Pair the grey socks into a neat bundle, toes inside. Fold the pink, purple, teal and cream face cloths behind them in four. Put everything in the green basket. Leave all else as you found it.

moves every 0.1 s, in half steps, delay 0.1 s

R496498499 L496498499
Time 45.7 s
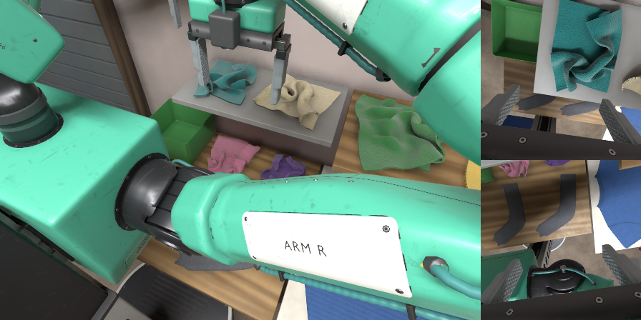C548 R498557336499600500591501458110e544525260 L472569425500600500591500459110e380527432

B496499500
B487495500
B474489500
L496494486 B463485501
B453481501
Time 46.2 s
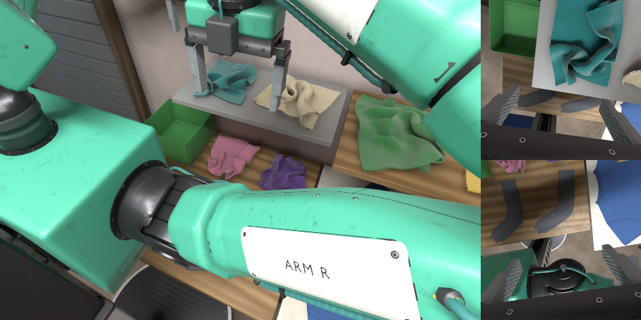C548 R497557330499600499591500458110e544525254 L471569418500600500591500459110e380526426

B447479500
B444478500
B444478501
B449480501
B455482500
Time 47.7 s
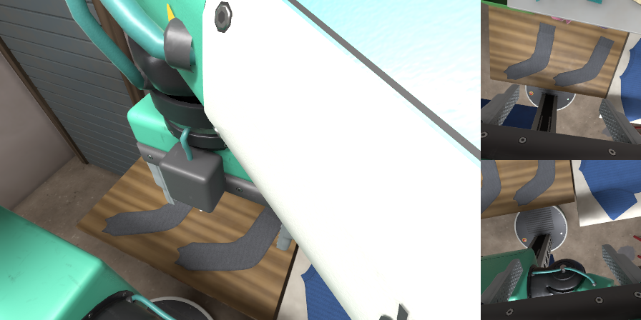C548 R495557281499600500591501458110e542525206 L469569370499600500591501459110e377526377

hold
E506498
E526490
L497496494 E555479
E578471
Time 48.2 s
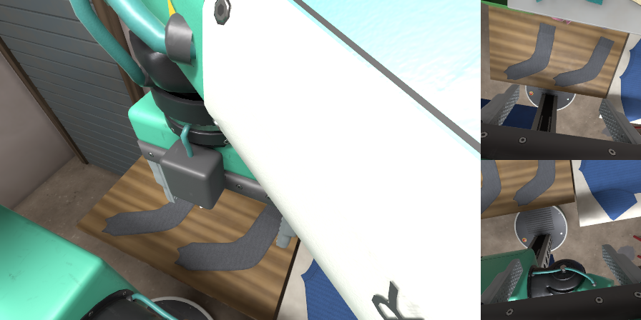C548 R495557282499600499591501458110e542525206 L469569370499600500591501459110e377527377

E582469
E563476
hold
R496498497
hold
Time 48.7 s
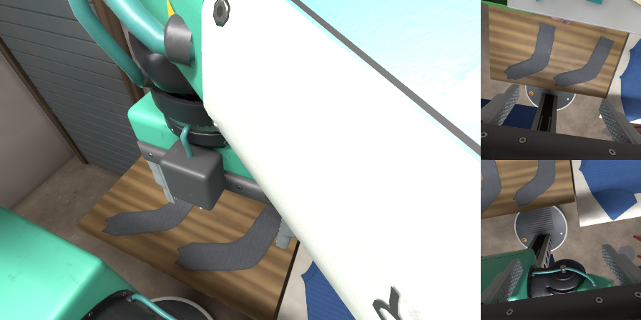C548 R494557282499600499591501458110e542525206 L469569370499600500591501459110e377526377

hold
hold
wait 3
R502500499502502499500
R510502502503504501500
R519506502503508503500e507514492
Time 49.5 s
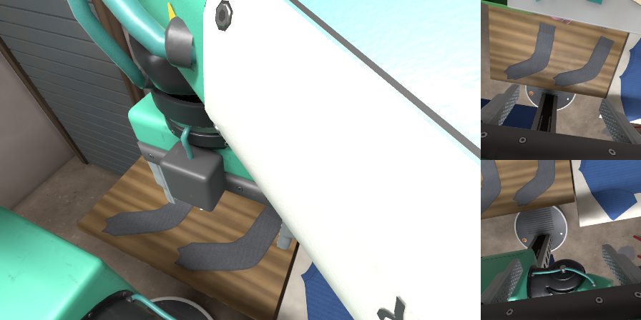C548 R495557282499600500591501458110e542525206 L469569370499600500591501459110e377526377

R528508503505510502500e509520485
R535510504506512504500e513526485
R540516506506514504500e517532484
R548522509508516503500e519538483
R554526508509518505500e523548483
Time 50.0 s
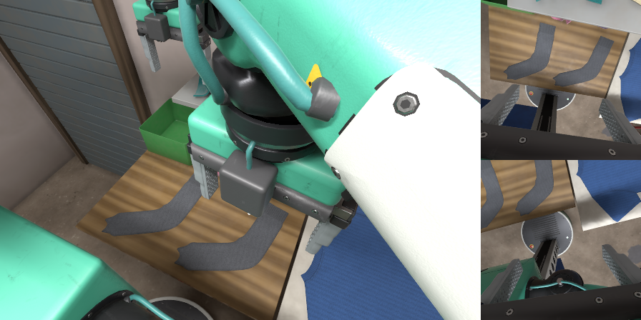C548 R504560284496600505586506449110e545532202 L469569370500600500591501459110e377526377

R559532508507520506500e526552484
R561540509507520506500e526558486
R560548512507518506500e530564489
R559558515506518508500e530568493
R557566518505518506500e530570498
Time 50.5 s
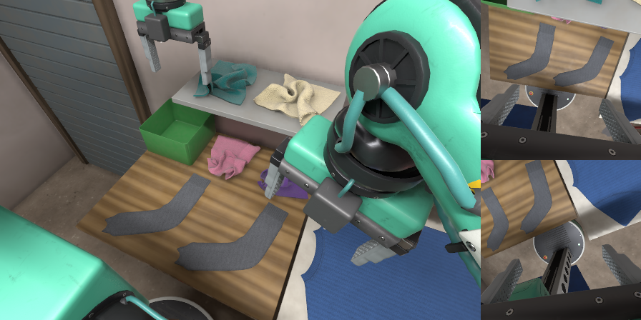C548 R521570287491599513575516435110e553548197 L469569370499600500591501459110e377527377

R554572522504516505500e533576505
R545578526502514505500e533574514
R536584532501512506500e533574525
R527588536500508504500e533576529
R516590541499504503500e534576535
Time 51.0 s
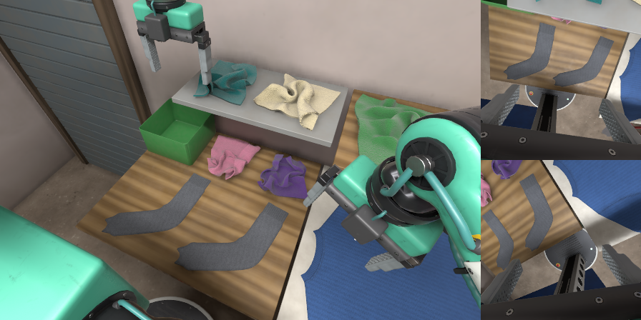C548 R535591295485597517563523426110e562569200 L469569370500600500591501459110e377526377

R505592544498502501500e533572549
R495590546497500499500
R487586550498498496500e528564562
R479582551498494496500e526562567
R470576551498492495500e522548569
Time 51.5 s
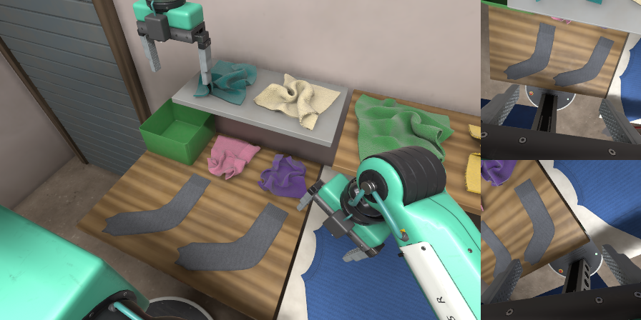C548 R536617308484597516562522425110e570588213 L469569370499600500591501459110e377526377

R465570549499490492500e519538571
R462566546500488489500e514530575
R459560541500488489500e512524569
R459552536500486489500e509516568
R462546533499486487500e508510567
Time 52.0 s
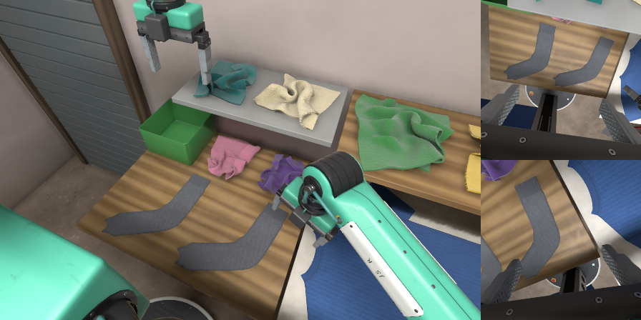C548 R527636321490599512571516431110e574598232 L469569370499600500591501459110e377526377

R465540529501488487500e506510561
R466536526501488488500e502506558
R470532520502488490500e499502551
R474526516502488490500e498498545
R478520514500490491500e500498539
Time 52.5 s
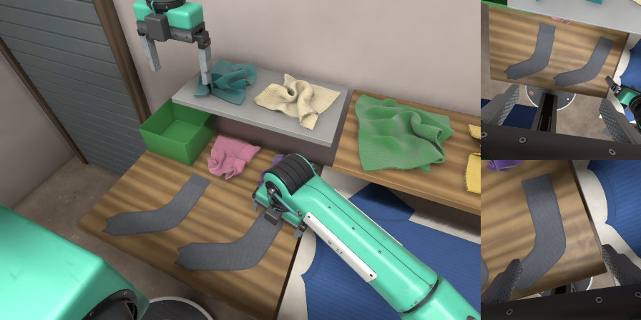C548 R519648329499599512580507440110e575600249 L469569370499600500591501459110e377526377

R481514511501492493500e498500534
R485510507501494493500e497500528
R489506505502496495500e499498518
R492504501501498497500e499500512
R496500500e500502504
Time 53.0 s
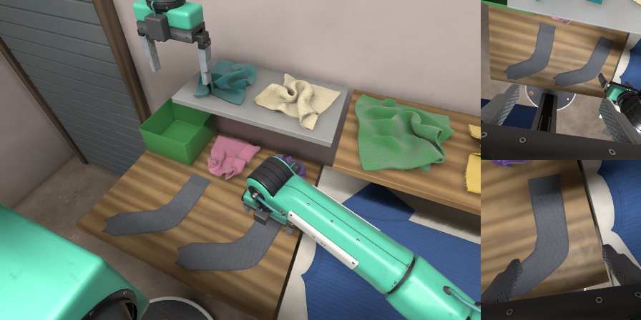C548 R515652332505599513584502446110e575599257 L469569370499600500591501459110e377526377

Re498500505
hold
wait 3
R497496497
hold
hold
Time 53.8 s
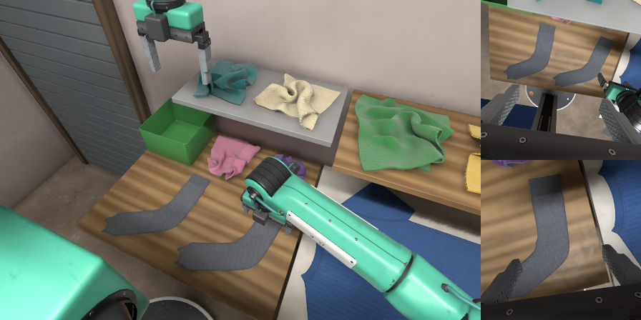C548 R514653332506599513584502446110e575599257 L469569370499600500591501459110e377526377

hold
R498500501 L493508494500504500500
R500502504500500500495 L491520489500508500495
R500506511 L489540481500512500500
R504510518500500500495 L486560474500518500491
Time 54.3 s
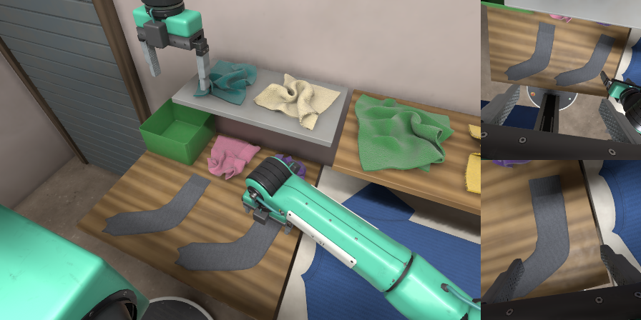C548 R515653333506599513584502446105e575599257 L468572369499600500590501456105e376527378

R508516523 L482576466500524500500e492530521
R511518524499500498494 L483584462499528498494e495530522
R509518525 L482590460499530498500e498536525
R509518525502500499495 L481590463500530500495e504540524
R509520525 L483590462500530500500e510542522
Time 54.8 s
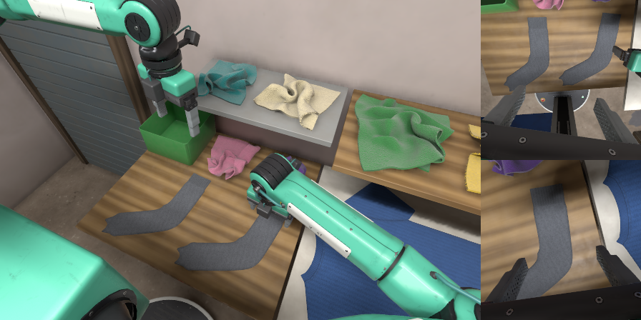C548 R518658340506599512584502446089e574601261 L464595359500600501576500435089e375535384

R509520525500500500495 L484592461500530500495e512540521
R509520525 L484592461500528500500
R510522526500500500494 L483590464499528498494
R509522525 L484590465499530498500
R509522525502500499493 L485590467500528500493e524546515
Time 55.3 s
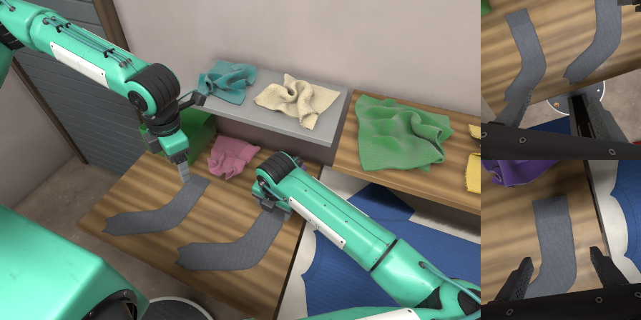C548 R521664347505599512584502446078e573604265 L461621349500600500555500416078e378546389

R509522525 L487590466500528500500e529544511
R511522524499500498492 L488592464500528500492e532548512
R510524522 L489592466500526500500e534554511
R508524523500498500492 L490592467500526500492e536556508
R509526525 L491594467499526498500e540556502
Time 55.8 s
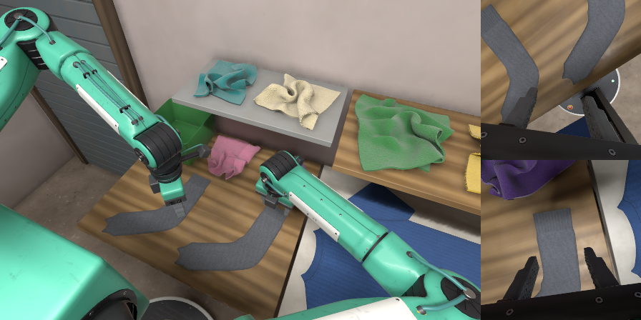C548 R524672354506599512584501446055e572607269 L458647340500600500530501405055e387559392

R509526525502500499493 L495594465499524498493
R508526523 L496592467500524500500
R508526523502500499494 L495592469500526500494
R507524521 L497582473500522500500
R506520517 L496568476499518498500e531548490
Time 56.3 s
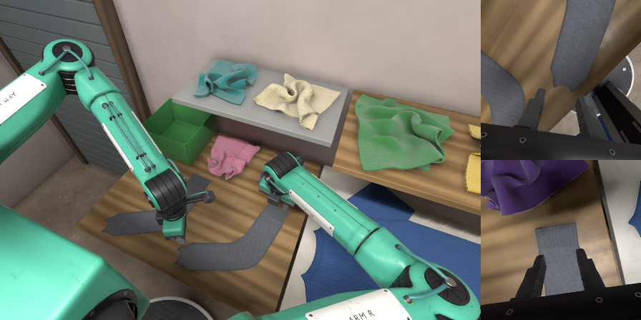C548 R527679361506599513585502447042e570610273 L457673331499600500507500400042e399576392

R503512512 L496546482499514498500e521528493
R501506506 L498528490502508499500
R499502503 L498512495
R498500501500500500497 L497502497500500500497
R497498499500500500497 L497498499500500500497
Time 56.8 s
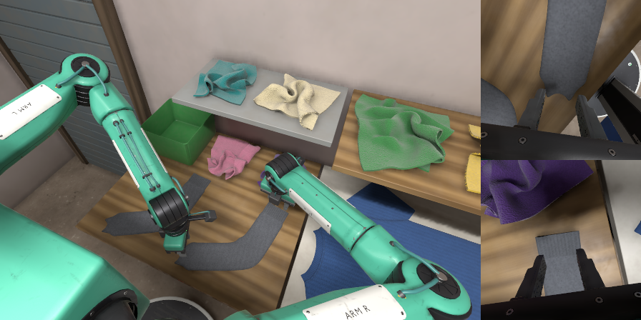C548 R528682363506599513585502447041e569612275 L457683328500600501498501400041e405583390

hold
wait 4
L497498497
hold
L497498499
hold
